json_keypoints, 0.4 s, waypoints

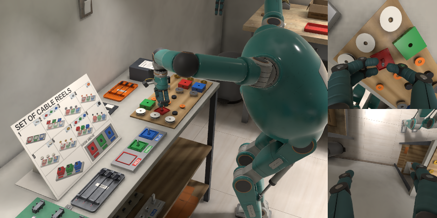R 334 -508 275, 0 0 -100, 0 100 0, 126, tips 0 -75 146, 12 74 147, -12 74 147. L 487 188 48, 0 0 -100, 56 -83 0, 15, tips 0 17 130, 12 -15 130, -12 -16 130. Base. Camera 58 1808 1058, 21 -82 -53, -97 -25 0
{"right": {"points": [334.3, -508.3, 394.8, 334.3, -581.4, 274.8, 334.4, -435.3, 274.7], "thumb": [0.0, -74.9, 145.6], "index": [11.5, 73.6, 146.7], "middle": [-11.5, 73.6, 146.7]}, "left": {"points": [487.0, 187.7, 167.9, 497.4, 173.1, 47.9, 477.6, 202.5, 47.8], "thumb": [0.0, 17.0, 129.8], "index": [11.5, -15.3, 130.3], "middle": [-11.5, -15.8, 130.4]}, "base": [0.0, 0.0, 0.000]}

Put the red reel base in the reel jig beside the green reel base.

{"left": {"points": [486.9, 187.6, 145.5, 497.2, 173.0, 25.5, 477.4, 202.4, 25.5], "thumb": [0.0, 16.5, 129.8], "index": [11.5, -15.4, 130.3], "middle": [-11.5, -15.9, 130.3]}, "base": [-0.1, 0.1, 0.000]}
